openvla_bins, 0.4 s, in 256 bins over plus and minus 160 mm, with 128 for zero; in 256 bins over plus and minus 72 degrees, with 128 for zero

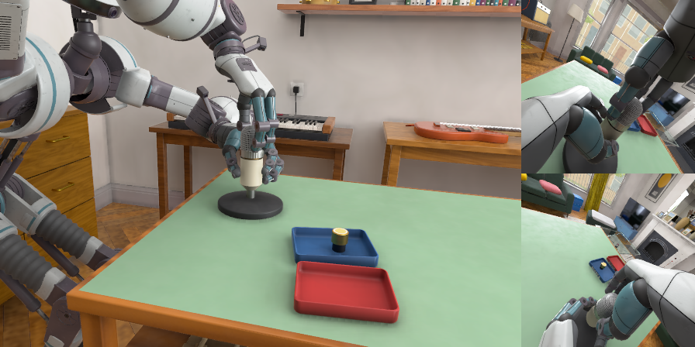R -14 -73 832, -2 95 31, 47 28 -83, 55, tips 22 20 153, 30 96 155, 5 96 155. L -21 -5 855, 1 68 -73, -100 -2 -3, 39, tips 23 -29 153, 31 -88 155, 7 -89 154. Camera 323, 3 -96 -29

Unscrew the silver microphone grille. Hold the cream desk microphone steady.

128 129 127 126 197 149 118 128 128 128 128 128 128 128 128 128 128 128 128 128 128 128 52 127 129 128 128 128 128 128 128 128
